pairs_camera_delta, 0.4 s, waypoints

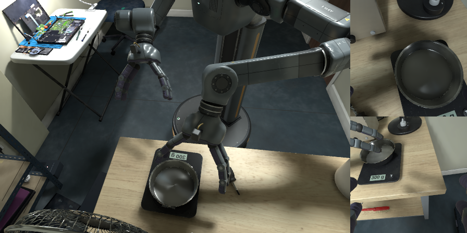R -110 -74 782, -1 100 -2, -97 0 24, 151, tips 22 -87 176, 22 87 176, -22 87 176, -22 -87 176. L 46 155 637, -24 92 31, -88 -33 32, 151, tips 22 97 170, 22 -97 170, -22 -97 171, -22 97 170. Camera 1586, -3 -64 -77

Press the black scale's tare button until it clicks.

R: position x=+63 y=+121 z=-51 rotation rx=+17.6 ry=-6.4 rz=+0.9 thumb thumb_x=+0 thumb_y=+0 thumb_z=+0 index index_x=+0 index_y=+0 index_z=+0 middle middle_x=+0 middle_y=+0 middle_z=+0 ring ring_x=+0 ring_y=+0 ring_z=+0 | L: position x=+83 y=-4 z=-1 rotation rx=-3.3 ry=-17.8 rz=-21.1 thumb thumb_x=+0 thumb_y=+0 thumb_z=+1 index index_x=+0 index_y=+0 index_z=+0 middle middle_x=+0 middle_y=+0 middle_z=+0 ring ring_x=+0 ring_y=+1 ring_z=+0
